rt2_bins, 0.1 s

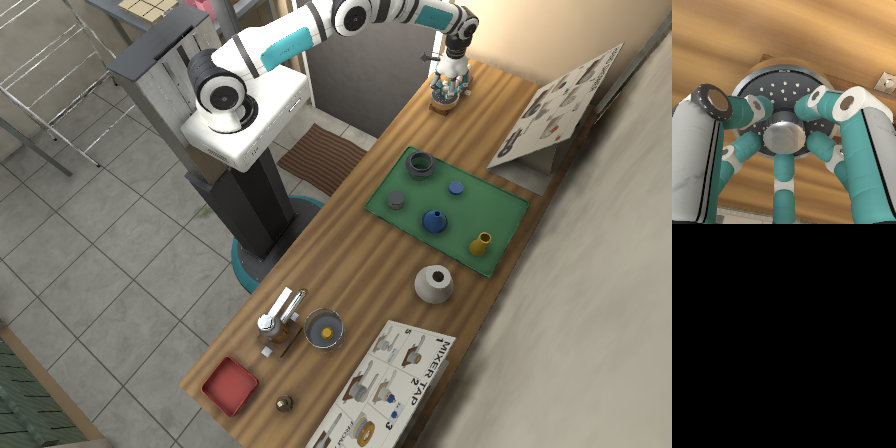R 451 604 87, 0 0 -100, 64 77 0, 39, tips 0 -28 146, 26 -8 146, 17 22 146, -16 22 146, -27 -8 146. Base. Camera 721 -396 1066, -30 33 -90, 84 54 -8

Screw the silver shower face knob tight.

0 128 128 128 128 128 169 192 128 128 128 128 128 128 128 128 128 128 128 128 128 128 128 128 128 128
